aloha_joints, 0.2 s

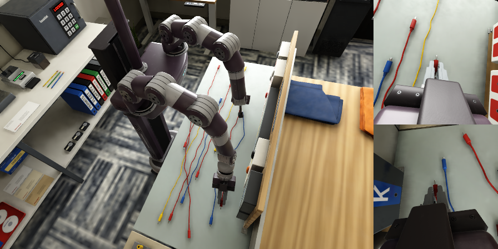R joints 10 69 19 77 89 -38 -23, 493 -403 36, 10 -64 -76, -99 -17 0, 11. L joints -20 73 10 85 125 -46 -13, 437 190 37, -3 64 -77, 100 8 3, 11. Torso joints 861. Base. Camera 537 -629 1031, -29 47 -84, 92 36 -12
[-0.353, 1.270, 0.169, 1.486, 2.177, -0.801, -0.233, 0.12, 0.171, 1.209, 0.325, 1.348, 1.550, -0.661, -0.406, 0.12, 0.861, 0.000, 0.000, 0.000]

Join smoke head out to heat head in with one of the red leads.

[-0.364, 1.150, 0.208, 1.597, 2.067, -0.771, -0.175, 0.00, 0.110, 1.050, 0.402, 1.484, 1.453, -0.654, -0.292, 0.01, 0.861, 0.000, 0.000, 0.000]
